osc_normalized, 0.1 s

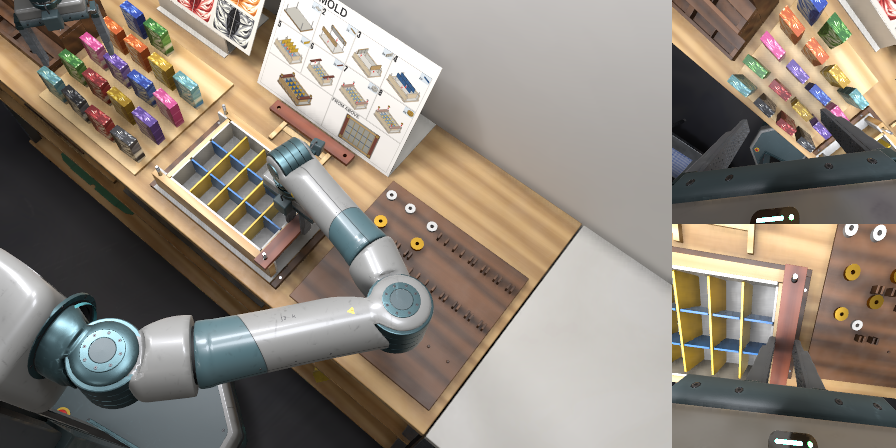R 520 -281 96, 0 0 -100, -21 -98 0, 31. L 599 306 223, 0 0 -100, 64 -76 0, 128. Camera 45 -619 1379, 36 19 -91, 47 -88 0

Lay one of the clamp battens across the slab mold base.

[-0.001, 0.002, -0.004, 0.000, 0.000, 0.000, 0.28, 0.000, 0.000, 0.000, 0.000, 0.000, 0.000, -1.00]
